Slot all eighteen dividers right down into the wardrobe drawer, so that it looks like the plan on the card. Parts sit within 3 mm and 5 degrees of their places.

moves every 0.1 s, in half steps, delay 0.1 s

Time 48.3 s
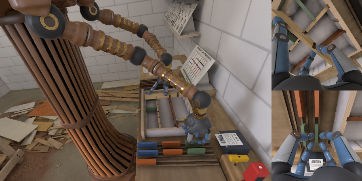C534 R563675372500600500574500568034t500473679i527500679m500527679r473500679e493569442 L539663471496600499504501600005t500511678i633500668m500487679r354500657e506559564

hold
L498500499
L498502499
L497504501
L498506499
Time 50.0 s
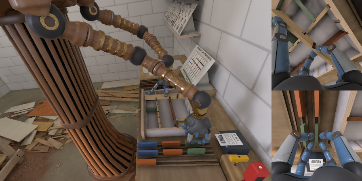C534 R563675372500600500574500568034t500473679i527500679m500527679r473500679e493569442 L539666471493600499504501600005t500511678i633500668m500487679r355500657e506561563

hold
hold
L496494500500500493500
L496484500
L496476500
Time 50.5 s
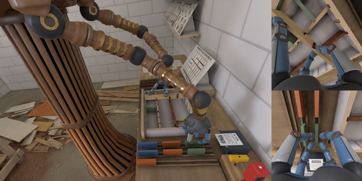C534 R563675372500600500574500568034t500473679i527500679m500527679r473500679e493569442 L539665471494600499504501600005t500511678i633500668m500487679r355500657e505561563

L497474498
L497480498
hold
hold
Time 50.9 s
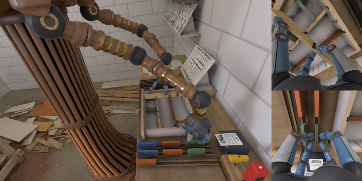C534 R563675372500600500574500568034t500473679i527500679m500527679r473500679e493569442 L539661472496600499504502600005t500511678i633500668m500487679r355500657e505559565

hold
hold
hold
L498496496
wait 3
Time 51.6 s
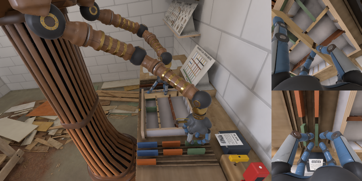C534 R563675372500600500574500568034t500473679i527500679m500527679r473500679e493569442 L539661471496600499504502600005t500511678i633500668m500487679r355500657e506559565

L499502497
L499506497498500499500
L499508497
L498508499498498499500
L498510499
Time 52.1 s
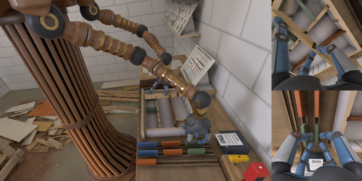C534 R563675372500600500574500568034t500473679i527500679m500527679r473500679e493569442 L539662471496600498504502600005t500511678i633500668m500487679r355500657e505560565

L498510499
L497510498
L497510498
L498508496
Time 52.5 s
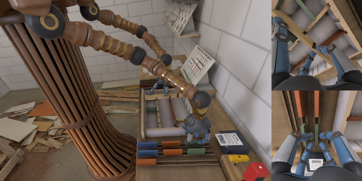C534 R563675372500600500574500568034t500473679i527500679m500527679r473500679e493569442 L539665471497600497503503600005t500511678i633500668m500487679r355500657e504561564

L498508496
L498508499500500500500
L498510499
L498510499
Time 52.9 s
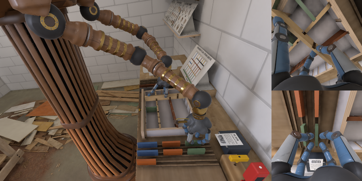C534 R563675372500600500574500568034t500473679i527500679m500527679r473500679e493569442 L539667471496600497503503600005t500511678i633500668m500487679r355500657e504562564

L498508499
L498508499
L498510499
L498510499
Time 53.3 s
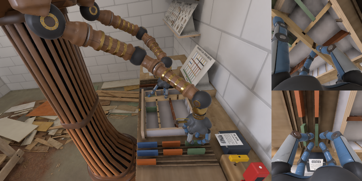C534 R563675372500600500574500568034t500473679i527500679m500527679r473500679e493569442 L540670471496600497503503600005t500511678i633500668m500487679r355500657e503564563

L498510499
L498508499
L498508499
L499510497
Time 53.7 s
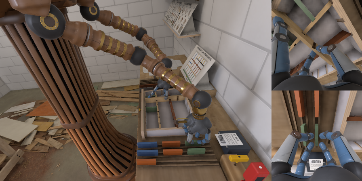C534 R563675372500600500574500568034t500473679i527500679m500527679r473500679e493569442 L540672471496600497503503600005t500511678i633500668m500487679r355500657e503565563

L499510497
hold
L498500499
hold
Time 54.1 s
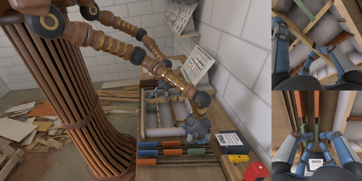C534 R563675372500600500574500568034t500473679i527500679m500527679r473500679e493569442 L540674471496600497503503600005t500511678i633500668m500487679r355500657e503566562

hold
R497516498 L498510499
R496532500t500502500i497500500m500498500r502500500 L498520499
R497538498t500505500i495500500m500495500r504500500 L498520499e503506488
R498534499i494500500r504500500 L499514497t500478484i501500500m500535474r505500504e505502489
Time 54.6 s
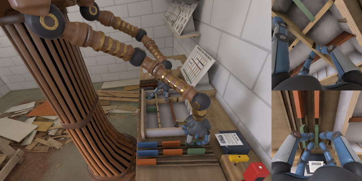C534 R562678372500600500574500568034t500474679i527500679m500527679r473500679e493571440 L540677471496600497503503600005t500511678i633500668m500487679r355500657e502567561

R497522501t500505500i494500500m500495500r505500500 L499508497t500492496i500500501m500513493r502500502
Rt500505500i494500499m500495500r505500500 L498504499t500501500i501500500m500499500r499500500
R498498499t500505500i494500499m500495500r505500500 Lt500501500i498500501m500499500r499500500
Rt500499500i499500499m500495500r505500500 L498496499t500501499i502500498m500499499r500500499
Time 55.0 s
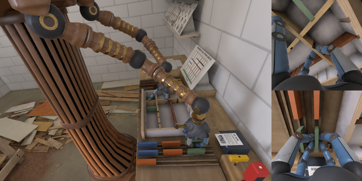C534 R563683372500600500574500568022t500479679i520500680m500521679r479500679e492572438 L540679471496600497503503600007t500512679i634500667m500485680r355500658e502567560

Rt500502498i495499497m500496498r503501498 L497476501t500502499i498500501m500499499r501500500
R498494499t500506496i490499495m499492495r507501495 L498454508t500505499i503500498m500495499r500500499
R497474498t500510495i487499493m499489493r510502493 L493444535t500507500i507500495m500493499
R497450498i488498494m498490494e511478513 L484448565i514500490m500495500r498500499
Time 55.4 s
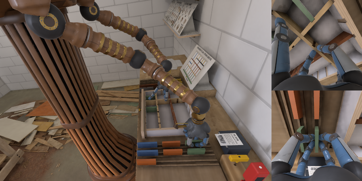C534 R563683371500600500574500568019t500480678i519501679m501518679r481499678e492572439 L540674472497600497503503600013t500516678i629500671m500483679r356500658e502565563

R497428501t500507497r509503496e514468520 L478464590t500503501m500498500e471464574
R492418505i490495495m496492496e510466525 L478482601501502498500i508500493
R473422517i490494495 L479494607i505500495
R449436530 L477498608503500499500i504500496
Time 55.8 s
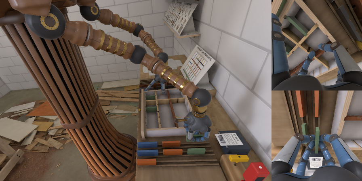C534 R562669372501600500574500568015t500482678i517503678m502517677r483498677e493566445 L536666490498600497504503600023t500521679i642500661m500478679r354500657e495558579

R427460542 L477500608i505500496
R415480551e446494566 L478500606503500499500i505500496
R409494557i489493495m495492496r508505496e441492567 L478498606i505500496
R407500560 L479500604503500499500i501500499
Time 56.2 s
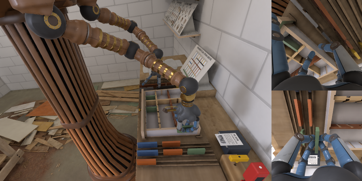C534 R551660379501600499574499568015t500482678i517502678m502517677r483498677e483564460 L532667511499600498504502600023t500521679i644500660m500478679r354500657e482552595

R405502559 L481510594503500499500e454472540
R406500558i490492494 L483520578503500499500e465482528
R406500558 L490530548
R406502558e424482552 L495536520
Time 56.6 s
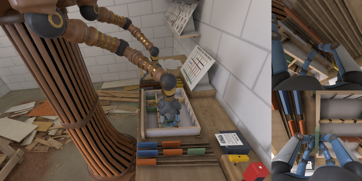C534 R529659394501600499574499568015t500482678i517502678m502517677r483498677e466562474 L528669535500600499504501600023t500521679i646500658m500478679r354500657e471546605

R413508555 L498522503
R423514547m494493496r507506496 L499506497
R445524532
R470530515
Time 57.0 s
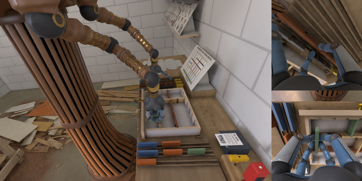C534 R510661407501600500574499568015t500482678i517502678m502517677r483498677e448559485 L527674538499600500504500600023t500521679i646500658m500478679r354500657e470548604

R488520504
hold
R498500499502500501500
Rt501507496m493493496r508507496
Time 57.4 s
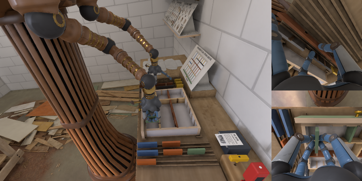C534 R506665409500600500574500568015t500482678i517502678m502517677r483498677e444560485 L527674538499600500504500600023t500521679i646500658m500478679r354500657e470548604

L496498500
R497502501501498503500
R497506501501496503500
R498510499501496503500
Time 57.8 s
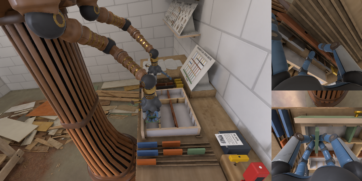C534 R506665409499600500573500568015t500482678i517502678m502517677r483499677e445560485 L527674538499600500504500600023t500521679i646500658m500478679r354500657e470548604

R498512499
R498512499
R497510498
R497510498
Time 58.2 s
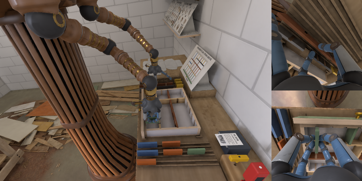C534 R506668410498600500572501569015t500482678i517502678m502517678r483499677e445562484 L527674538499600500504500600023t500521679i646500658m500478679r354500657e470548604

R498510499t501507496m492492496r508508496e505500499
R498510499e505500499
R498510499e504502498
hold
